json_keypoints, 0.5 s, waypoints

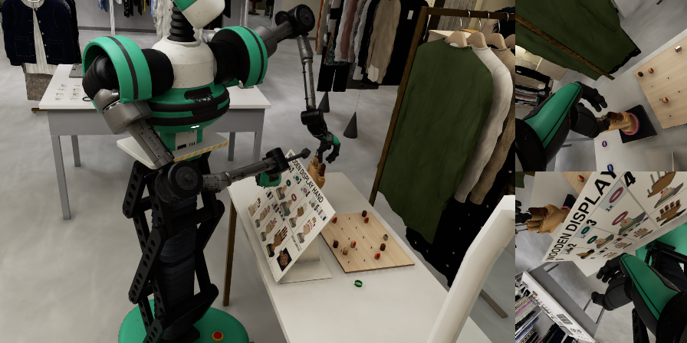R 99 292 260, -88 46 -12, 22 18 -96, 28, tips 15 25 124, 21 69 125, 4 68 125, -12 69 122, -28 71 109. L 170 553 236, -17 8 -98, -35 -94 -2, 21, tips 15 -29 124, 24 -65 125, 6 -65 125, -10 -40 66, -22 -39 59. Base. Camera 909 -697 937, -57 67 -48, 72 69 10
{"right": {"points": [204.7, 236.4, 274.0, 93.9, 287.5, 282.7, 104.7, 296.2, 236.8], "thumb": [15.0, 25.3, 124.3], "index": [21.0, 68.5, 125.4], "middle": [4.1, 68.1, 124.9], "ring": [-12.4, 68.6, 121.7], "little": [-27.6, 70.9, 109.2]}, "left": {"points": [189.8, 543.2, 354.2, 162.7, 533.9, 235.9, 177.2, 572.5, 236.7], "thumb": [14.9, -28.7, 124.1], "index": [24.1, -65.0, 125.2], "middle": [6.3, -65.0, 125.2], "ring": [-9.8, -40.4, 65.7], "little": [-21.6, -39.3, 59.2]}, "base": [0.0, 0.0, 0.000]}

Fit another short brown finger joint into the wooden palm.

{"right": {"points": [204.5, 236.0, 274.0, 93.7, 287.1, 282.7, 104.5, 295.8, 236.5], "thumb": [15.0, 25.1, 124.3], "middle": [4.1, 68.3, 125.3], "ring": [-12.5, 68.6, 121.8], "little": [-27.6, 71.3, 109.2]}, "left": {"points": [206.0, 524.8, 361.0, 175.8, 518.7, 242.6, 206.8, 555.1, 242.4], "thumb": [14.9, -25.7, 124.1], "index": [24.1, -68.0, 125.2], "middle": [6.3, -68.0, 125.2], "ring": [-9.8, -40.4, 66.0], "little": [-21.2, -39.3, 58.4]}}
